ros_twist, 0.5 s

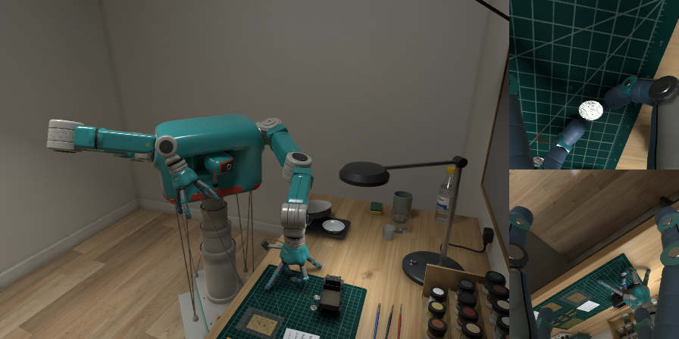R 383 -115 190, 21 32 -92, 50 77 39, 126, tips 0 -72 123, 72 0 123, 0 72 123, -72 0 123. L 623 114 2, 1 -1 -100, -99 -17 -1, 29, tips 0 21 111, 94 0 111, 0 -21 111, -95 0 110. Camera 1367 -229 666, -89 28 -35, 32 95 -5

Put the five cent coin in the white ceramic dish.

right_twist: {linear: {x: 0.000, y: 0.000, z: 0.000}, angular: {x: 0.00, y: 0.00, z: 0.00}}
right_gripper: {position: 0.126}
right_thumb: {thumb_x: 0.000, thumb_y: 0.000, thumb_z: 0.000}
right_index: {index_x: 0.000, index_y: 0.000, index_z: 0.000}
right_middle: {middle_x: 0.000, middle_y: 0.000, middle_z: 0.000}
right_ring: {ring_x: 0.000, ring_y: 0.000, ring_z: 0.000}
left_twist: {linear: {x: 0.000, y: 0.000, z: -0.002}, angular: {x: 0.00, y: 0.00, z: 0.00}}
left_gripper: {position: 0.019}
left_thumb: {thumb_x: 0.000, thumb_y: -0.009, thumb_z: -0.001}
left_index: {index_x: -0.002, index_y: 0.000, index_z: 0.002}
left_middle: {middle_x: 0.000, middle_y: 0.009, middle_z: -0.001}
left_ring: {ring_x: 0.000, ring_y: 0.000, ring_z: 0.000}
